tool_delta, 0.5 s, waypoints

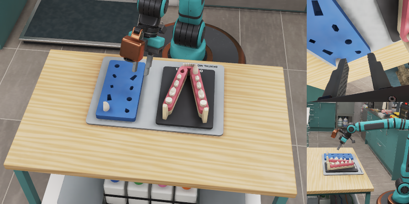R -49 1001 1009, -19 88 -43, 91 -1 -41, 32. Camera 1983, -1 76 66, 100 1 0

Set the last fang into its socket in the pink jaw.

R436426580503498505500
